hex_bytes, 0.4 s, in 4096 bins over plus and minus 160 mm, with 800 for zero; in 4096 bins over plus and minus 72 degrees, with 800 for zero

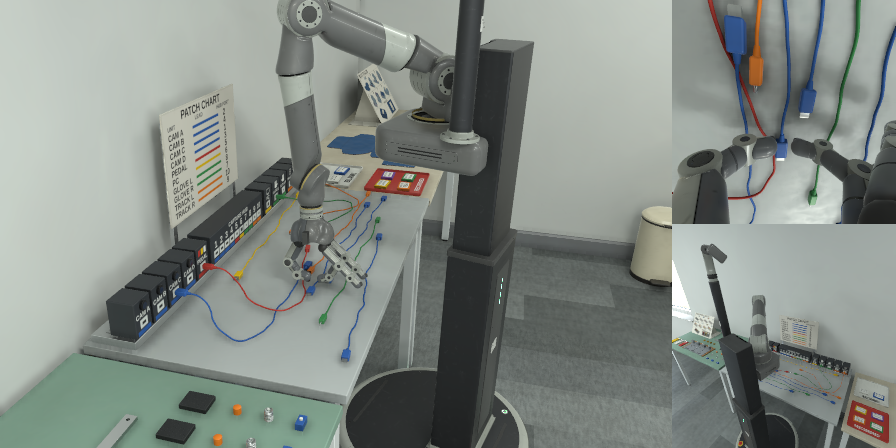R -49 795 1463, 4 99 -11, 97 -7 -25, 16, tips 0 -20 158, 30 125 157, 0 19 160, -30 125 157. Base. Camera 820, 0 40 92, 100 -1 0

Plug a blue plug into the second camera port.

7FF7F18D18087F8808E50800800800800800800800800800800800800800800800
